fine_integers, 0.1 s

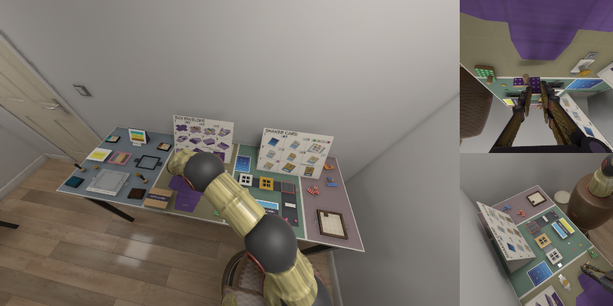R 453 360 84, 11 -71 -69, 99 14 2, 20. Base. Camera 51 213 927, 61 11 -79, 18 -98 0
45297,35953,8359,16095,18332,-6620,2026,0,0,0

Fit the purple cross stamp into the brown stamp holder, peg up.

45295,35978,9378,16079,18307,-6689,1201,1,1,1
